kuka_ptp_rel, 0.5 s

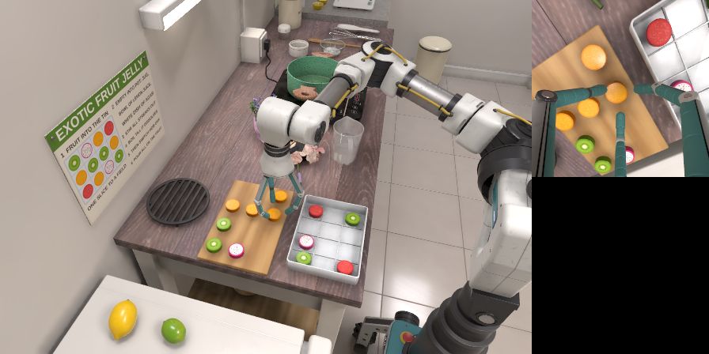R joints 109 22 -91 107 102 -91 -43, 555 22 52, 0 0 -100, -61 79 0, 48, tips 0 -30 199, 26 15 200, -26 16 200. Torso joints 251. Base. Camera 304 640 808, 30 -66 -69, -91 -41 0

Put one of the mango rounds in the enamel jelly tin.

PTP_REL {A1 -0.38, A2 0.02, A3 -0.23, A4 0.02, A5 -0.44, A6 0.25, A7 -0.04}
GRIP(48.0)
